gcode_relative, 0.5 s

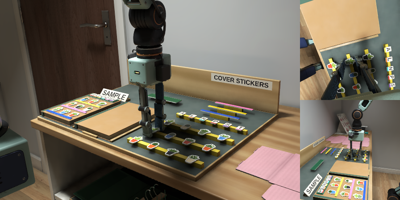R 472 17 40, -1 0 -100, 99 11 -1, 36. Camera -84 -603 400, 63 71 -33, 73 -68 -6

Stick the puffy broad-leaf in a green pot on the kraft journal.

G91 G1 X-11.2 Y27.2 Z23.4 A0.0 B0.0 C0.0 S34.6
